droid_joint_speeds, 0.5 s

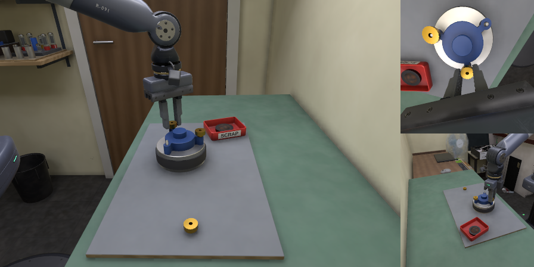R joints 3 46 69 0 64 -110, 595 -25 95, 1 0 -100, -96 -29 -1, 24. Torso joints 480. Camera 496 -612 365, 25 85 -46, 95 -30 -3

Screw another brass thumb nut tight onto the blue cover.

[0.00, 0.00, 0.00, 0.01, 0.00, 1.85, 0.89, 0.000]
